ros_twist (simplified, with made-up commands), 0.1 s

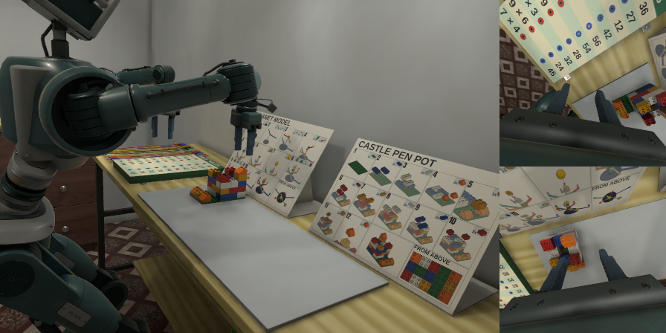R 530 -65 186, 1 0 -100, -3 -100 -1, 60. L 376 233 180, 0 0 -100, 69 -72 0, 48. Base. Camera -106 -1029 441, 55 80 -26, 83 -55 8

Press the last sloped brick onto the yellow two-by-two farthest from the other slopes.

right_twist: {linear: {x: -0.117, y: -0.201, z: 0.005}, angular: {x: 0.00, y: 0.00, z: 0.00}}
right_gripper: {position: 0.060}
left_twist: {linear: {x: 0.000, y: 0.000, z: 0.000}, angular: {x: 0.00, y: 0.00, z: 0.00}}
left_gripper: {position: 0.048}
cmd_vel: {linear: {x: 0.000, y: 0.000}, angular: {z: 0.00}}
